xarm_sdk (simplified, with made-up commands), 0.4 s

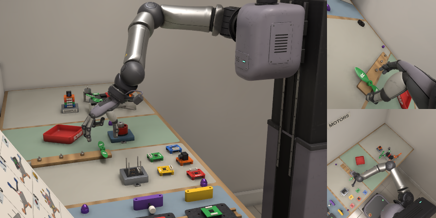R 551 -18 64, 0 0 -100, 100 -3 0, 64, tips 12 1 104, 20 78 105, 5 78 105, -8 34 55. Base. Camera 725 1150 523, -28 -91 -31, -95 30 -1
arm.set_servo_cartesian([551.5, -17.6, 63.7, 179.8, -0.1, 88.2])
arm.set_gripper_position(673)
arm.move_thumb(12.1, 1.2, 104.3)
arm.move_index(20.3, 77.6, 105.5)
arm.move_middle(5.2, 77.5, 105.1)
arm.move_ring(-8.4, 33.7, 55.4)
base.move(0.0, 0.0, 0.0)

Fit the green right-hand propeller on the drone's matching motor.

arm.set_servo_cartesian([551.9, -18.1, 60.7, 180.0, -0.1, 88.2])
arm.set_gripper_position(629)
arm.move_thumb(12.6, 5.7, 104.3)
arm.move_index(20.3, 73.7, 105.4)
arm.move_middle(5.2, 73.1, 105.1)
arm.move_ring(-8.4, 33.6, 54.8)
